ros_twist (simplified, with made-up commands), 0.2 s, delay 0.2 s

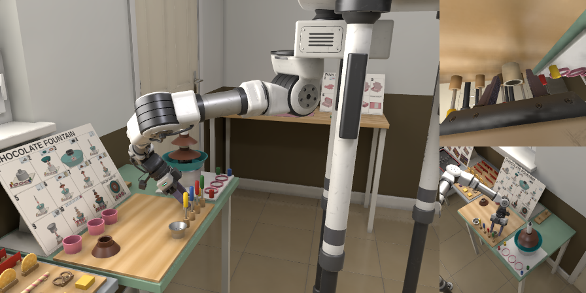R 578 -81 40, -59 -21 -78, 34 -94 0, 54. Base. Camera 176 947 562, 26 -92 -29, -96 -27 0

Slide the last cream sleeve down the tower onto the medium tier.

twist: {linear: {x: 0.000, y: 0.000, z: 0.000}, angular: {x: 0.00, y: 0.00, z: 0.00}}
gripper: {position: 0.026}
cmd_vel: {linear: {x: 0.000, y: 0.000}, angular: {z: 0.00}}
